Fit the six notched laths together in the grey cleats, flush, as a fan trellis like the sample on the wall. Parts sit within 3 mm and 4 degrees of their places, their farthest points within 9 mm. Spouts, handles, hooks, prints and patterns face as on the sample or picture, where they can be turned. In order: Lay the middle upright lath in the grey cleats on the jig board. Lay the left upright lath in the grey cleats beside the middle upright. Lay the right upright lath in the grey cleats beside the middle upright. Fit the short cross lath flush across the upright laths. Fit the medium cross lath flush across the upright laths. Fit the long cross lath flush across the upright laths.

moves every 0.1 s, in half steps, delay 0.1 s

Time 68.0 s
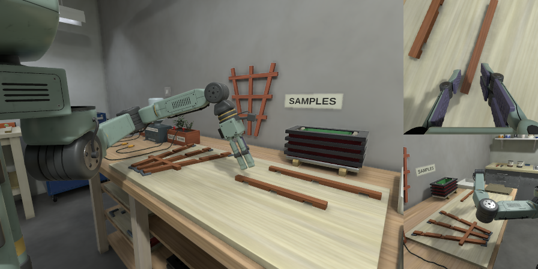C511 R538554406539590479453500412037e430523445

R536508475501534498500
R530512478501528498500
R521512485500520500500
R512510491500512500500
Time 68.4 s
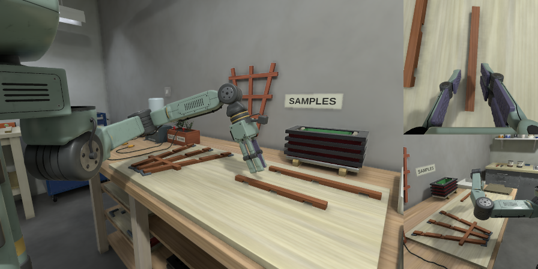C511 R545556401533590471434500425037e441526444

R506506494
hold
R500500500
hold
R500504500
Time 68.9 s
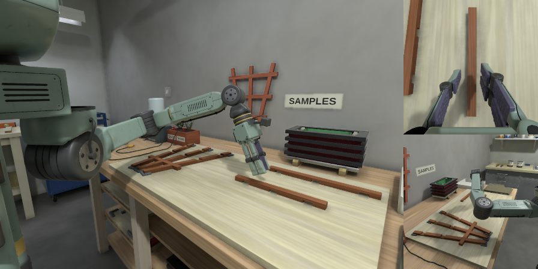C511 R546557400532590470432500427037e444527444

R498518499
R495534497500502500500
R495544497
R498544499
